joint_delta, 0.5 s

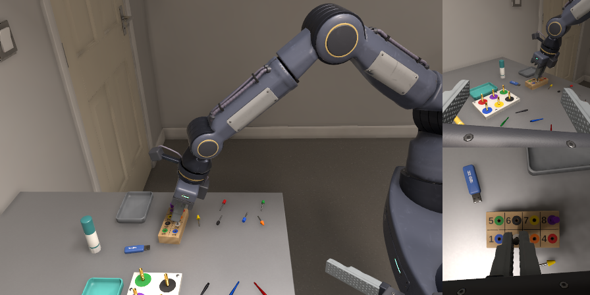R joints -28 64 -21 71 -8 32 17, 646 -33 58, 36 4 -93, 11 -99 0, 7. L joints 59 16 0 140 83 77 1, 358 270 229, 83 -55 -7, -56 -82 -12, 110. Torso joints 521. Camera 400 592 647, 18 -83 -53, -98 -18 -4

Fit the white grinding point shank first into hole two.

R503510500501500488502493
